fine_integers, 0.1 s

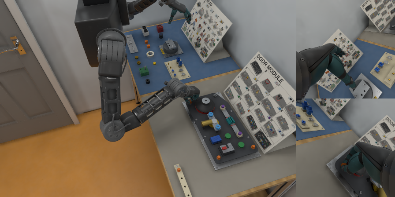R 396 -218 62, 3 -2 -100, 86 50 2, 1, tips 15 35 123, 16 57 125, 7 45 63, -11 43 55. L 417 252 254, 0 -1 -100, -98 20 0, 96, tips 15 12 123, 21 -106 124, 4 -106 125, -13 -107 122. Base. Camera 161 -1026 1097, 0 64 -77, 99 -10 -8
39577,-21832,6158,15493,26901,25,79,1534,3528,12342,1594,5727,12497,693,4488,6276,-1077,4304,5531,41740,25170,25390,19893,-24302,110,9600,1505,1207,12306,2104,-10571,12421,396,-10625,12529,-1255,-10683,12157,0,0,0

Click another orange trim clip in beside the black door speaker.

39577,-21832,6458,15498,26902,21,0,1636,4436,12100,1790,4546,12158,690,4492,6272,-1080,4307,5523,41728,25168,25410,19894,-24302,108,9600,1509,1202,12308,2108,-10571,12422,398,-10625,12529,-1252,-10686,12156,-19,-4,1
